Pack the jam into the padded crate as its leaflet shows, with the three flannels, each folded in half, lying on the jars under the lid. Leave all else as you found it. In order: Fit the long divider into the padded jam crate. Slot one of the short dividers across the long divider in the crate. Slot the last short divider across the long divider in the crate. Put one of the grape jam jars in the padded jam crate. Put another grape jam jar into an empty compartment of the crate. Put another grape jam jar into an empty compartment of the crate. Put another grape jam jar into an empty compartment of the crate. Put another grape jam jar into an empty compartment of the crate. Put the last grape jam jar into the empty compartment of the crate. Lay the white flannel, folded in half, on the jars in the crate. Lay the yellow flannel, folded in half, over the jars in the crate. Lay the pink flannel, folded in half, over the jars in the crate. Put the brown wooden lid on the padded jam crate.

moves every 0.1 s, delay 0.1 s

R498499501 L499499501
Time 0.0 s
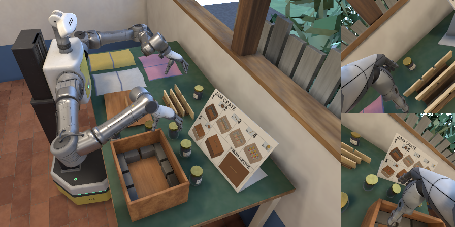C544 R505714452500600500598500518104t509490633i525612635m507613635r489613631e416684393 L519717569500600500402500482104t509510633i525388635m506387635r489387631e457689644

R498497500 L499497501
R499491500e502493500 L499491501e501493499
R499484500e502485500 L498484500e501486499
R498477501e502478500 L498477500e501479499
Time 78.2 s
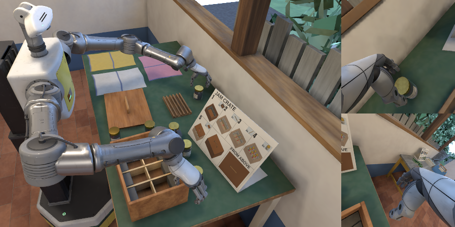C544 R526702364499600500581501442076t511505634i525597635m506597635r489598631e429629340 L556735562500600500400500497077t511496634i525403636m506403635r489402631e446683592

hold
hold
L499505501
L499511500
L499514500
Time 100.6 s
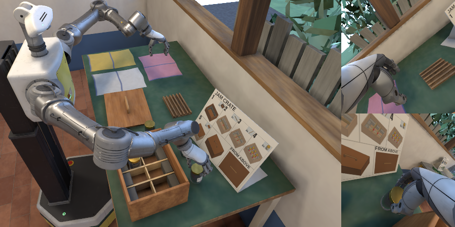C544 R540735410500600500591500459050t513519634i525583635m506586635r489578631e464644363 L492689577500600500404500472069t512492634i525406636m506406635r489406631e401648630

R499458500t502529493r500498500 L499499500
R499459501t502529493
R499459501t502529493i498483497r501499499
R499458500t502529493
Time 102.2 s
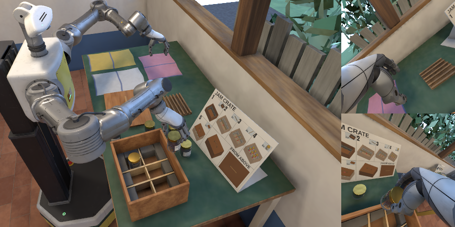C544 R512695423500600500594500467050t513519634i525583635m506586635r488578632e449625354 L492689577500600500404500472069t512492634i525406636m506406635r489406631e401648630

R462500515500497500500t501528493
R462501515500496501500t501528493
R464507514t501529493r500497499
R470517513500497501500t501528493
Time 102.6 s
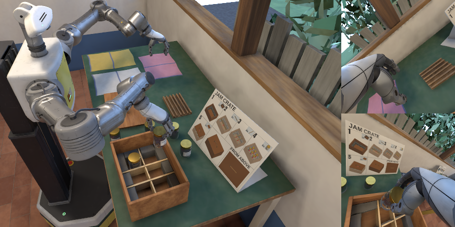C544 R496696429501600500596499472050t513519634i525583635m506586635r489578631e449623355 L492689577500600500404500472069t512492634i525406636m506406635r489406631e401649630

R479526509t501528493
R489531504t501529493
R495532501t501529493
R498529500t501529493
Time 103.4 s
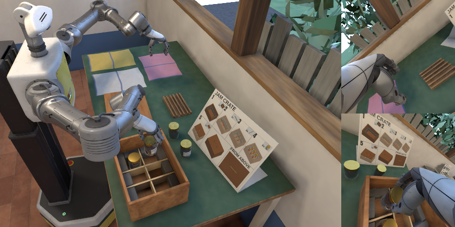C544 R487718433500600500597500474050t513519634i525583635m506586635r489578631e459632360 L492689577500600500404500472069t512492634i525406636m506406635r489406631e401648630

R499510500t501529493
R499506500t501529493
R499502499t501529493
Rt501529493
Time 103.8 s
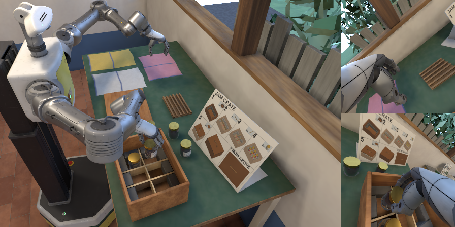C544 R487723433500600500597500474050t513519634i525583635m506586635r489578631e461635361 L492689577500600500404500472069t512492634i525406636m506406635r489406631e401649630

Rt501529493
Rt501529493
R499499500t500529493
Rt500529493
Rt500529493
R499499500t500529493r501498500
Rt500529493
Rt500529493
Rt500528493r500497499
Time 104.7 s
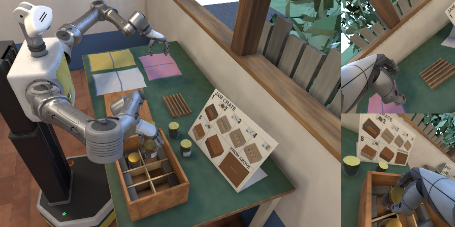C544 R487724433500600500597500474050t513519634i525583635m506586635r489578631e461636361 L492689577500600500404500472069t512492634i525406636m506406635r489406631e401649630

Rt500528493
R499499500t500529493
R499505500t500529493
R498511500t500529493
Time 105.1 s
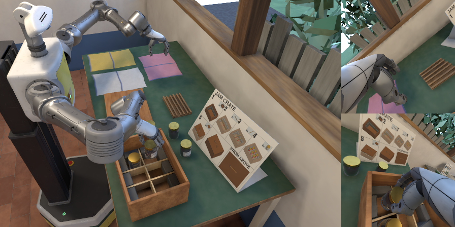C544 R487724433500600500597500474050t513519634i525583635m506586635r489578631e461636361 L492689577500600500404500472069t512492634i525406636m506406635r489406631e401649630

R498515500t500529493
R499515499t500529493
R499514499t500529493
R499513500t500529493
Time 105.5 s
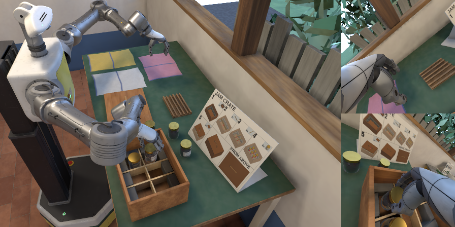C544 R487731433500600500597500474050t513519634i525583635m506586635r489578631e463640362 L492689577500600500404500472069t512492634i525406636m506406635r489406631e401649630

R499510500t500529493
R499506500t500529493r501498500
R498502500t500529493
Rt500529493
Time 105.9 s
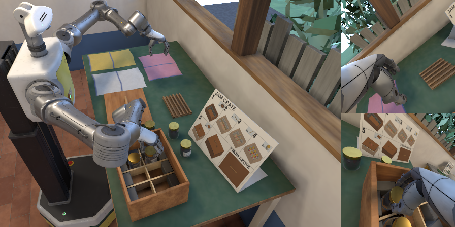C544 R487735433500600500597500474050t513519634i525583635m506586635r489578631e464643363 L492689577500600500404500472069t512492634i525406636m506406635r489406631e401649630

Rt500528493
Rt500528493r500497499
Rt500528493
Rt500529493
R499500499t500529493
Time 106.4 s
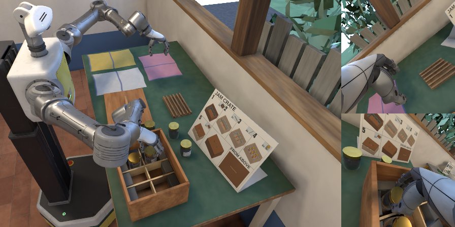C544 R487735433500600500597500474050t513519634i525583635m506586635r489578631e464643363 L492689577500600500404500472069t512492634i525406636m506406635r489406631e401649630

R499502499t500529493
R499504500t500529493
R499504500t500529493
R500504500t500529493
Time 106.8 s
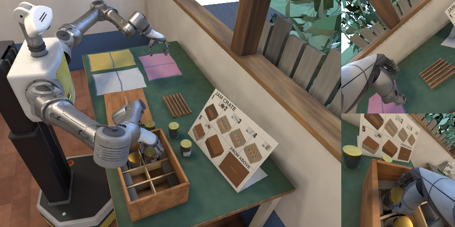C544 R487737433500600500597500474050t513519634i525583635m506586635r489578631e465644364 L492689577500600500404500472069t512492634i525406636m506406635r489406631e401649630

R499504500t500529493
R499504500t500529493
R499504499t500529493
R499498500t500529493m500490498
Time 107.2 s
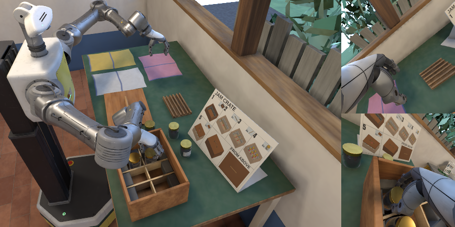C544 R487739433500600500597500474050t513519634i525583635m506586635r489578631e465646364 L492689577500600500404500472069t512492634i525406636m506406635r489406631e401649630

Rt500529493
Rt500529493r501498500
R499499499t500529493
Rt500529493
Rt500529493
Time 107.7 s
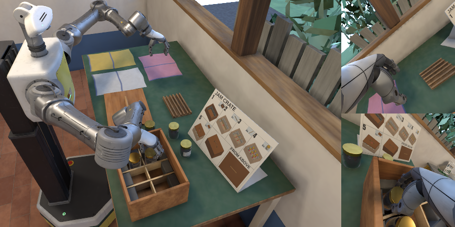C544 R487739433500600500597500474050t513519634i525583635m507586635r489578631e465646364 L492689577500600500404500472069t512492634i525406636m506406635r489406631e401649630

Rt499527494
Rt499513498i499492499m500495499r500499500
Rt500499500i500501500m500500501r500501500
Rm500501500
R499500499i500501500m500501500r500501500
Rt500500499i500501500r500501500
Rt500499500i500501500m500502500r500502500
Rt499495500i500505500m500506500r500506500
Rt498491500i499508500m500509500r500513500
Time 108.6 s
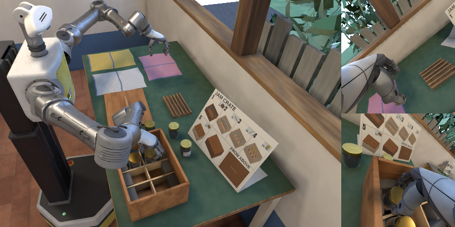C544 R487739433500600500597500474056t513515634i525586636m507589635r489581631e465646364 L492689577500600500404500472069t512492634i525406636m506406635r489406631e401649630

Rt499493500m500506500
Rm500502500
Rt500499500i500501500m500499500r499503500
Rt500501500m500498500
Rt500501500
hold
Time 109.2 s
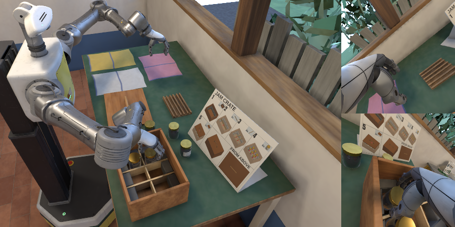C544 R487739433500600500597500474069t512508634i525593636m507594636r488594631e465646364 L492689577500600500404500472069t512492634i525406636m506406635r489406631e401649630

hold
R499492500t500498500i500502500m500502500r500502500
R499484500t500497500i500503500r500503500
R499476500
R499470500
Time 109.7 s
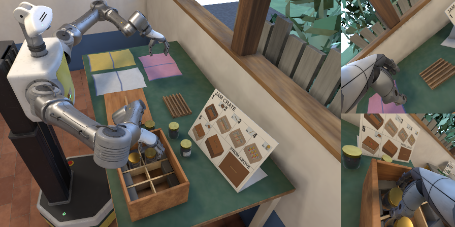C544 R487736433500600500597500474072t511507634i525595636m507595636r488596631e464644363 L492689577500600500404500472069t512492634i525406636m506406635r489406631e401649630

R499463500
R500459500
R505460502
R512464506
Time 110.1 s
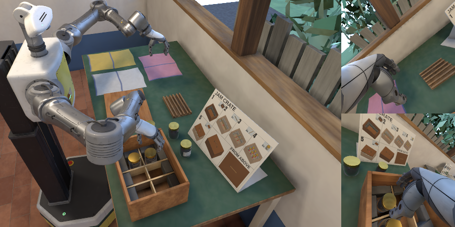C544 R487721433500600500597500474074t511506634i525596636m507596636r488597631e460635360 L492689577500600500404500472069t512492634i525406636m506406635r489406631e401649630

R524476511500501500500
R533488514e512495516
R538496516500502500500
R538499515
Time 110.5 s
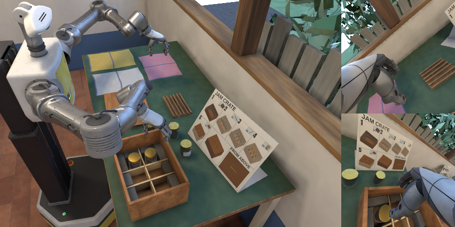C544 R496711437500600500596500473074t511506634i525596636m507596636r488597631e461630363 L492689577500600500404500472069t512492634i525406636m506406635r489406631e402649630

R537500515500501499500
R537499515500501499500
R538499516500502499500
R538502516
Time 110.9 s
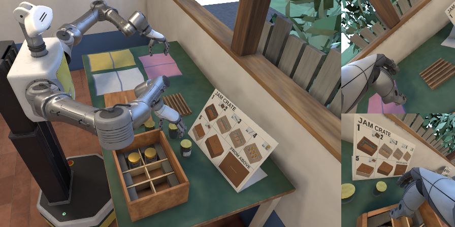C544 R513710444499600499596501471074t511506634i525596636m507596636r488597631e468632371 L492689577500600500404500472069t512492634i525406636m506406635r489406631e401648630

R535510514500501499500
R529519511500501499500
R517529507
R507535502e509518511
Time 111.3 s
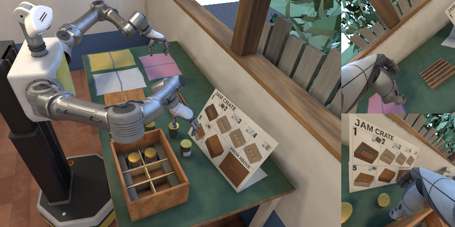C544 R528714450499600499595501469074t511506634i525596636m507596636r488597631e474636380 L492689577500600500404500472069t512492634i525406636m506406635r489406631e401648630

R500536499
R499533499
R499530500
R499526499
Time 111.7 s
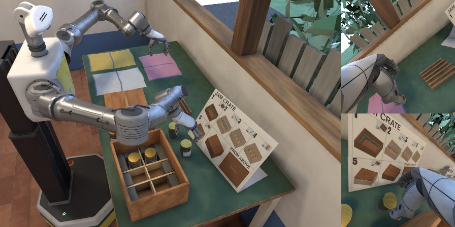C544 R530729451499600499595500469074t511506634i525596636m507596636r488597631e477643383 L492689577500600500404500472069t512492634i525406636m506406635r489406631e401648630

R498522499
R499517500
R499513499
R499510499
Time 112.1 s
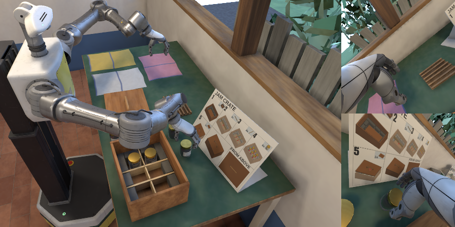C544 R530739451500600499595500469074t511506634i525596636m507596636r488597631e479649385 L492689577500600500404500472069t512492634i525406636m506406635r489406631e401648630

hold
hold
R499499499
hold
hold
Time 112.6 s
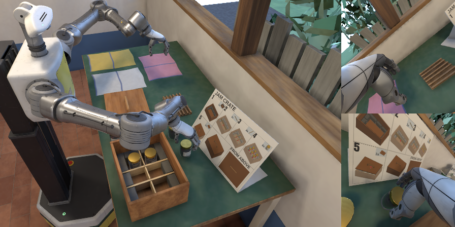C544 R530742451500600499595500469074t511506634i525596636m507596636r488597631e479651385 L492689577500600500404500472069t512492634i525406636m506406635r489406631e401648630

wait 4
Rt501505500i500497500m500496500r500497500
Rt501506500i500496500m500495500r500495500
Rt501506500i500496500m500495500
Rt501505500i500496500m500495500r500495500
Rt501505501i500496500m500495500r500495500
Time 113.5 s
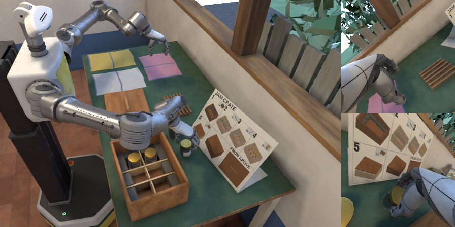C544 R530742450500600499595500469064t512512634i525592636m507591636r488592631e479651385 L492689577500600500404500472069t512492634i525406636m506406635r489406631e401648630

Ri500495500m500495500r500495500
Rt501504500i500495500m500499500r500495500
R499499499t501503500i500495500r500495500
Rt501503500i500495500r500495500
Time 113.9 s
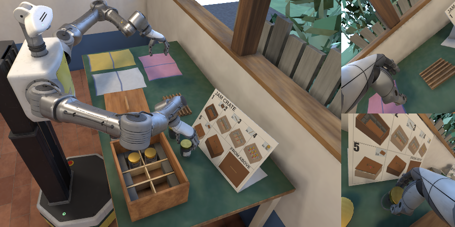C544 R530742450500600499595500469055t513516634i525586636m507588636r488586631e479651385 L492689577500600500404500472069t512492634i525406636m506406635r489406631e401648630

Rt500500499i500499500r500496500
Rt501511498i500495499m500496499
Rt502522496i499489498m499493498
Rt502529494i499484497m499490498
Rt502527494
Rt502528493i499483497m500489498r500498500
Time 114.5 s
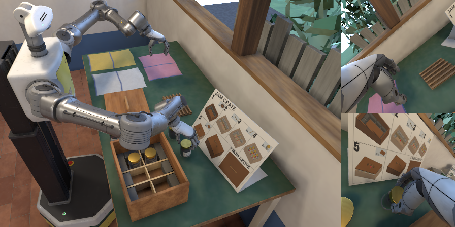C544 R530742450500600499595500469050t514519634i525584635m506587635r488581631e479651385 L492689577500600500404500472069t512492634i525406636m506406635r489406631e401648630

Rt502528493i498483497
Rt502527494m500488498
Rt502528494r500496499
Rt502528493m500489498
Rt502528493
Rt502528493
R499495499t502528493
R499489499t502528493
R499480500t501528493
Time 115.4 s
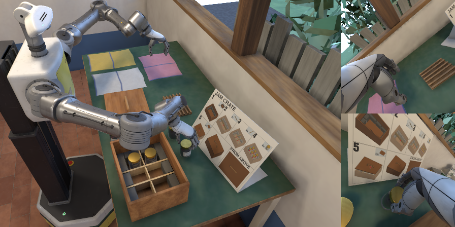C544 R530741450500600499595500469050t513519634i525584635m506587635r488580631e479651385 L492689577500600500404500472069t512492634i525406636m506406635r489406631e401648630

R499471500t501528493
R499463500t501528493
R499460500t501528493
R499458499t501528493
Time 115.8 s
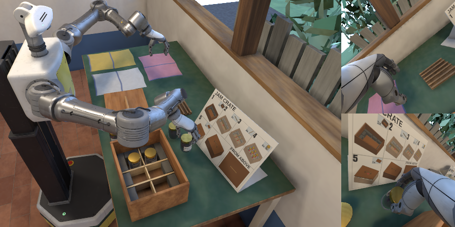C544 R530729450500600500595500469050t513519634i525584635m506587635r488580631e478645383 L492689577500600500404500472069t512492634i525406636m506406635r489406631e401648630

R499459499t501528493
R499459499t501528493
R499459500t501528493
R497459498t501528493
